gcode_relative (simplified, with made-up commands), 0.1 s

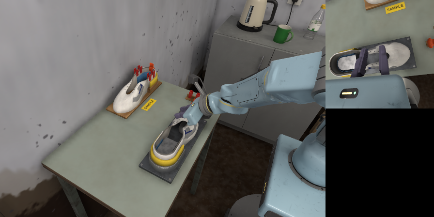R 518 86 121, 78 -3 -63, -4 -100 0, 28. Camera 325 630 638, 33 -66 -67, -87 -49 5

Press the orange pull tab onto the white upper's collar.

G91 G1 X0.6 Y-27.4 Z-4.1
